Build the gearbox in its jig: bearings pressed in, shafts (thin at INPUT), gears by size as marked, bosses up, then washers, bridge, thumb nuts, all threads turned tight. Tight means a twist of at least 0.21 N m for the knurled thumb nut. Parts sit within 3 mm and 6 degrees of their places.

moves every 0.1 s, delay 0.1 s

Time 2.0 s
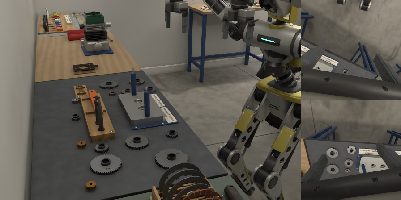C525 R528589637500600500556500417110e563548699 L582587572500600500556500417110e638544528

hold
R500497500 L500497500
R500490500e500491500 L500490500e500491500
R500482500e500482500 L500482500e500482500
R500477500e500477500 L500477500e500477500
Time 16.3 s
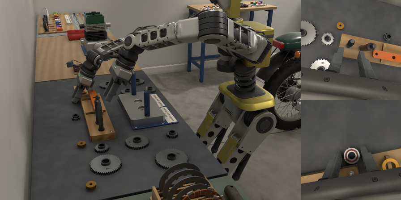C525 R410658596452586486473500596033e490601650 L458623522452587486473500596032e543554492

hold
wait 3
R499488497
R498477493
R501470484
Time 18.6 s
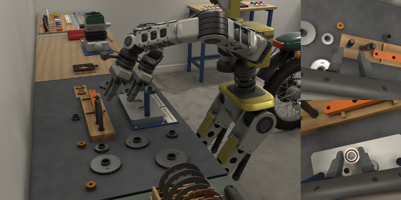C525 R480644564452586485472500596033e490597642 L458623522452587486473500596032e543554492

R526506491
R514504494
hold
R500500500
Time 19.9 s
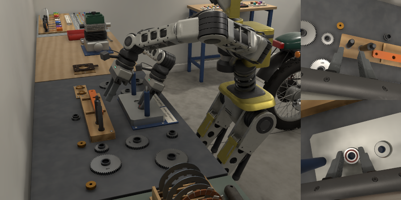C525 R487651561452587485472501596044e491601638 L458623522452587486473500596032e543554492

hold
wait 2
R499497500
R498493500e498492501
R498493500
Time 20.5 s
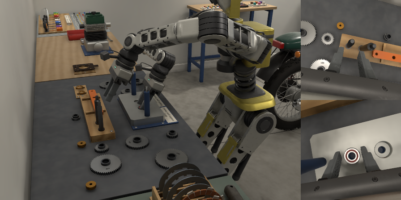C525 R486650561452587486472500596044e491600638 L458623522452587486473500596032e543554492

hold
hold
R500499500500500500478
hold
hold
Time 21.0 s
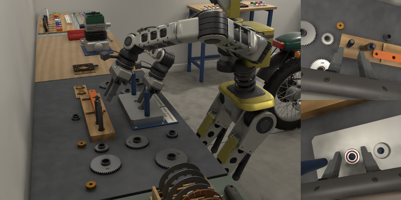C525 R486649561452587486472500596022e490599638 L458623522452587486473500596032e543554492

hold
R500501500
R500504500
R500507500
R500509500
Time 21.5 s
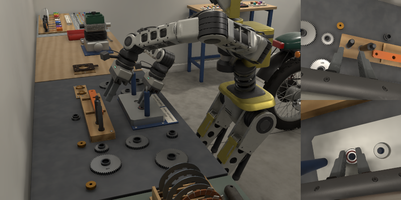C525 R486650561452587486472500596022e491600638 L458623522452587486473500596032e543554492

R500509499
R501512500
R501515500
R501516500
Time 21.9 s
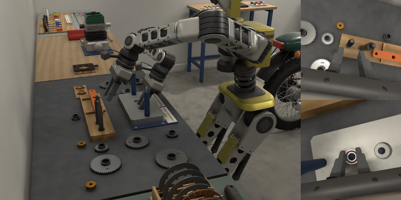C525 R486650561451586485472501596022e491600638 L458623522452586486473500596032e543554492

hold
hold
R500503500
R499491501
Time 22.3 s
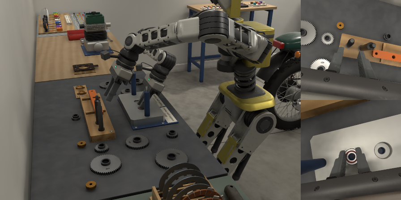C525 R486651561451586486472500596022e491600638 L458623522452586486473500596032e543554492

R493476506
R486465513
R477467523
R470472529500500500536
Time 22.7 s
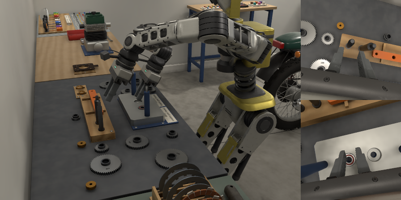C525 R481639567452587486472500596022e489594645 L458623522452587486473500596032e543554492

R466478533
R465482535
R464487536
R463492537
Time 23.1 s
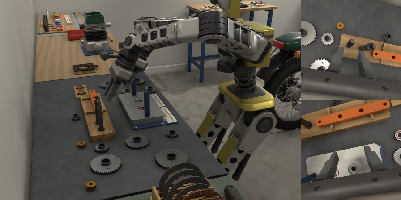C525 R466631582452587485472500596058e490590661 L458623522452587486473500596032e543554492

R463500537
R464506538e510498534
R468513539
R473518540500501500500
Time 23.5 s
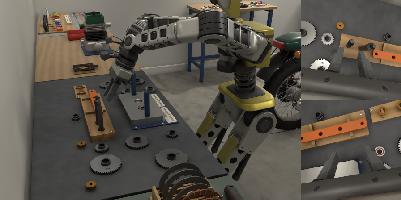C525 R451633598452587485472500596058e494589676 L458623522452587486473500596032e543554492

R485526539
R497529536
R506526528
R509519518
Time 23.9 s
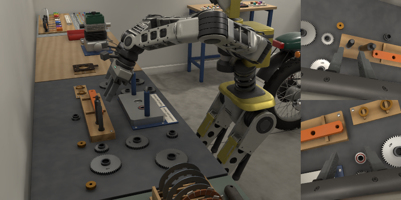C525 R449644613452587486472501596058e501594688 L458623522452587486473500596032e543554492

R507511509
hold
hold
hold
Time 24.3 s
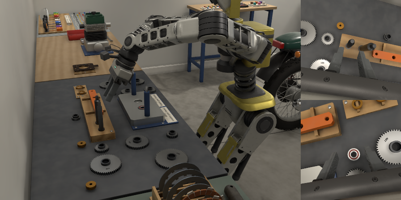C525 R451646615452587486472500596058e503594690 L458623522452587486473500596032e543554492

R499510500
R498521501
R499526501
R499522501
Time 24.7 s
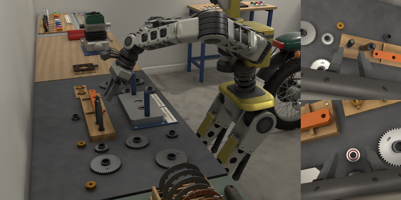C525 R450653615452587486473500596058e503597690 L458623522452587486473500596032e543554492

R500515500
R500508500
R500503500
hold
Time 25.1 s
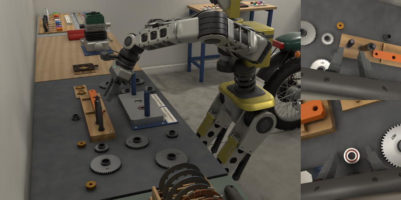C525 R450658616452587486473500596058e503599689 L458623522452587486473500596032e543554492

hold
R500500500500500500460
R500500500500500500460
R500500500500500500460
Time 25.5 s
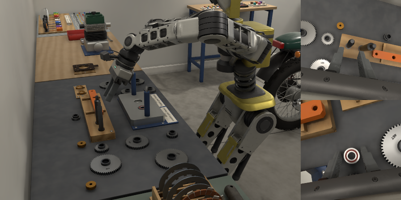C525 R450658616452587486473500596034e503599689 L458623522452587486473500596032e543554492

R500500500500500500490
R500500500500500500490
R500500500500500500490
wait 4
R500487500
R500473499e498487501
R501460497e497481501
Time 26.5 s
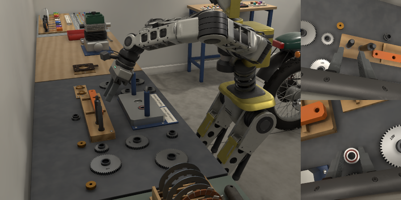C525 R450652615452587486473501596033e503597690 L458623522452587486473500596032e543554492

R503453494
R505450487
R508454479
R511465471
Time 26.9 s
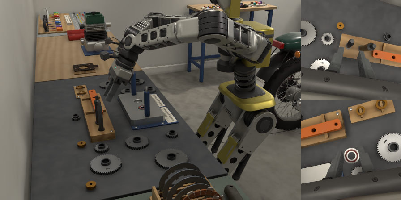C525 R452633610452587486472501596033e500589687 L458623522452587486473500596032e543554492

R513476467
R511486473
R508493481500499500500
R510497482
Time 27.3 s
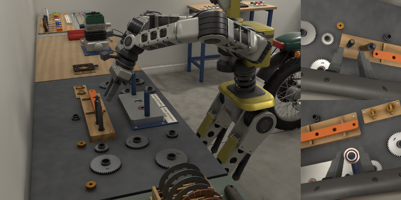C525 R457625599452587486472500596033e495587677 L458623522452587486473500596032e543554492

R515499476e492496479
R524501468
R531505464
R536513465
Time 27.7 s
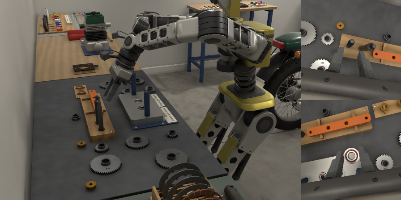C525 R466626586452587486472500596033e491586666 L458623522452587486473500596032e543554492

R536521470
R532531481
R526538492
R519535500
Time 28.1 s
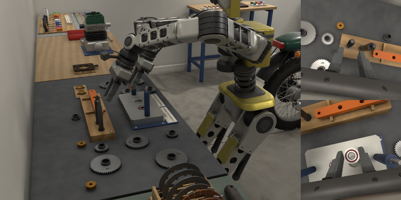C525 R479638577452587486472500596033e489593656 L458623522452587486473500596032e543554492

R511527503
R505515503
hold
hold
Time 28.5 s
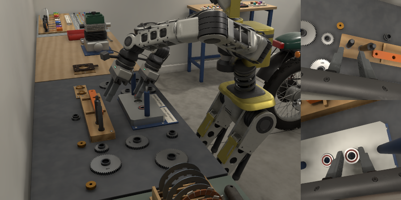C525 R482646578452587486472500596033e490597656 L458623522452587486473500596032e543554492

hold
L495509498
L490518496
L486525495
R500501500 L485525495
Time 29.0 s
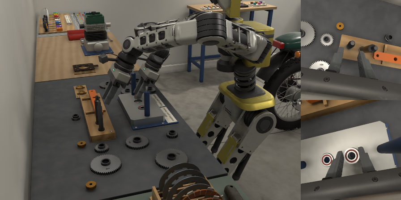C525 R482645578452587486472500596033e490597656 L455628521452587486473500596032e539558493

R499505500 L487523496e489523501
R499511500e500501500 L490519497
R499512500e500501501 L493512497
R500510500e501504500 L496505499
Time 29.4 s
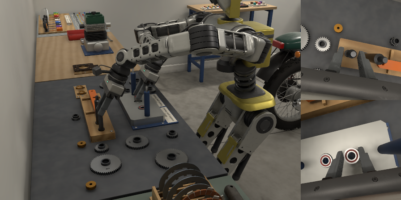C525 R482649578452587486472500596033e490598656 L450637519452587486473500596032e536565494

R500507500
R500504500 L500501500
hold
hold
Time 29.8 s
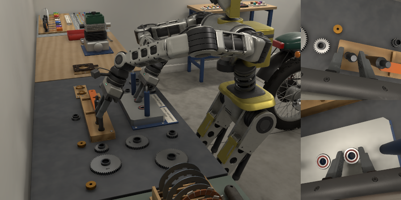C525 R482651578452587486472500596033e490599656 L449638519452587486473500596032e535565494

R500500500500500500511 L500500500500500500468
hold
hold
hold
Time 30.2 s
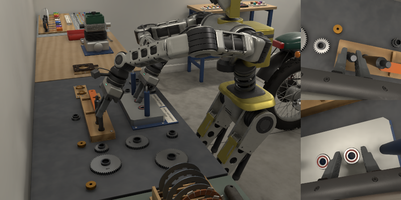C525 R482651578452587486472500596044e490599656 L449638519452587486473500596016e535565494

R500498500
R499494499
R498493499
hold
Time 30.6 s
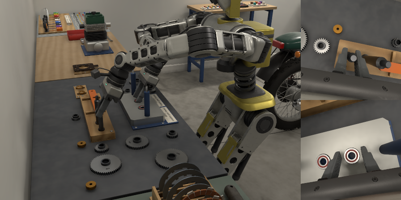C525 R482649578452587486472500596044e490598656 L449638519452587486473500596016e535565494

R499498500
R500499500500500500478
hold
hold
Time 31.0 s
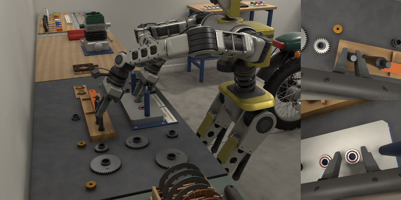C525 R481649578452587486472500596023e490598656 L449638519452587486473500596016e535565494

hold
R500501500
R500504500
R500507500
R500508500
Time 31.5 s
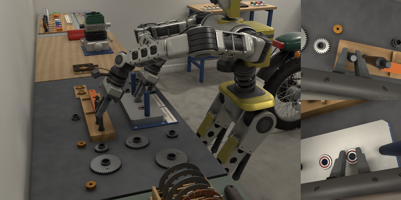C525 R481650578452587486472500596022e490599656 L449638519452587486473500596016e535565494

R500508500
R500512500
R500515500
hold
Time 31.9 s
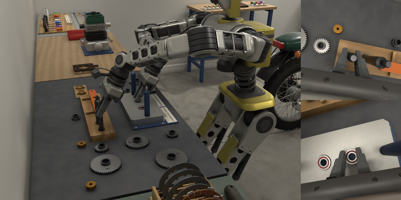C525 R481650578451586485472500596022e491599656 L450638519451586486473500596016e535565494

hold
R500504500
R500492499
R498479494
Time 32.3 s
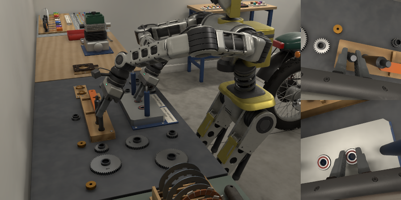C525 R481650578452587486472500596022e490599656 L449638519452587486473500596016e535565494

R495469488499499501500
R484472483
R473480480500499501500 L500498500
R461487482500499501500 L500488500
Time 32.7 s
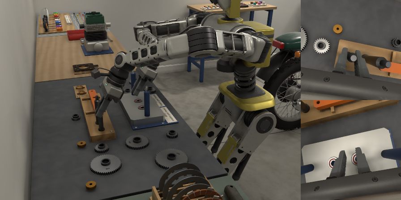C525 R477639572451586485471500596022e489593651 L449638519452587486473500596016e535565494

R454491486499498502511e499492493 L500476501
R450496492499498503500e499492497 L504468505
R449500495499498503500e500498499 L509467511
R449502498499498502500e500500497 L514474517
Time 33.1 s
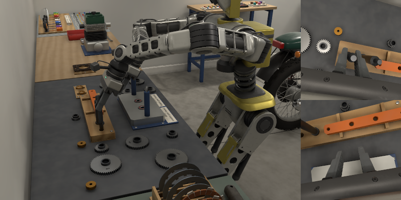C525 R457637567450585484469500595033e489591648 L451628520452587486473500596016e538559494

R449503500499498502500 L517483521
R448503501499498502500 L519493521
R449504501499498502500 L519496521
R451504501499498502500 L524499528
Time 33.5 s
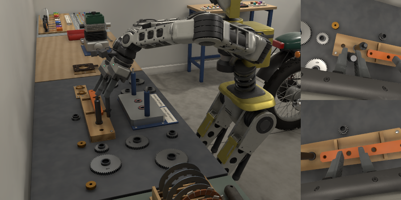C525 R435638567448584481466500594033e489591645 L458622529452586486473500596016e540555494

R453504502499499503500 L531501537500499500500
R462503502 L535502542
R473502502 L536504543e495487516
R486501501 L535504542e493487520
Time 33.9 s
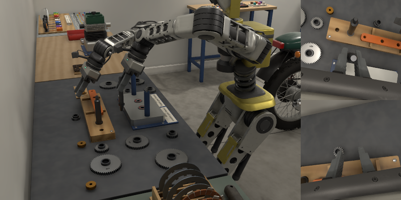C525 R418639568447582480465500594033e490592637 L471623544451586486472500596016e539550499

R495501501 L534505540e491490521
L528504533e492493518
L520503524e493496515
L511501513e496498509
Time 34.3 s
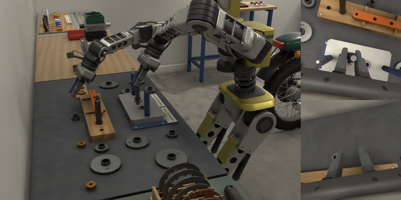C525 R415639569446582479465500594033e490592636 L484624559452586486472500596016e536546507

Le499499503
L500500500
hold
L500501500
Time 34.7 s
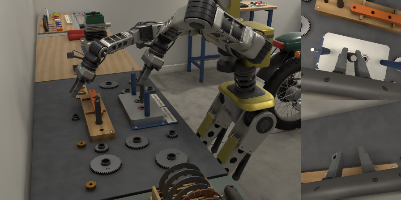C525 R415639569446582480465500594033e490592636 L486625561452586486472500596016e536546508

L501505500
L501510501
L501511500
L500509500
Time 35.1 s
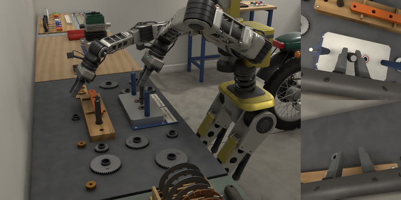C525 R415639569446582480465500594033e490592636 L486628561452587486472500596016e534548508

L500507500
L500507500
L500509500
L500512500
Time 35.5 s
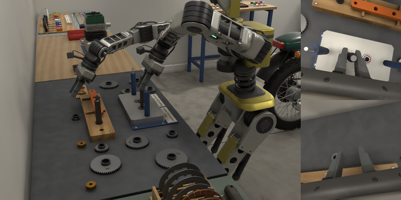C525 R415639569446582480465500594033e490592636 L486631561452587486472500596016e533550509

L500511500
L500508500
L500505500
L500503500500500500516
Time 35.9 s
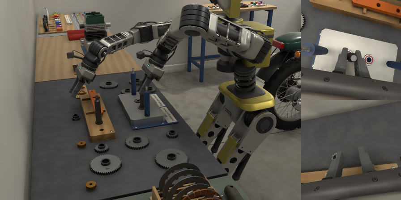C525 R415639569446582480465500594033e490592636 L486636561452587486472500596016e531552509

hold
hold
hold
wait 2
L497490499e504492500
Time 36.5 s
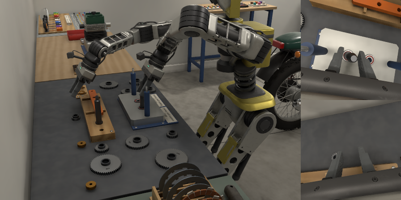C525 R415639569446582480465500594033e490592636 L486636561452587486472500596032e531553509

L493480498
L482477494
L473480488500500500505
L467484480
